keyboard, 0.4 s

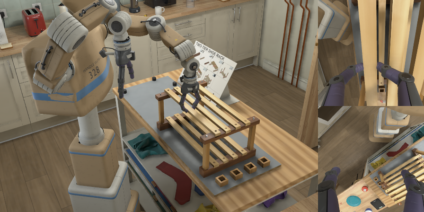R -151 635 1178, 0 100 0, 20 0 98, 126, tips 0 -74 146, 0 74 147. L 102 925 1447, 0 100 0, 89 0 47, 21, tips 0 17 145, 0 -20 146. Base. Camera 1161, -3 53 85, 100 5 0

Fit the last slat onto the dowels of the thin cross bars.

L> a5 f3 s2 x15
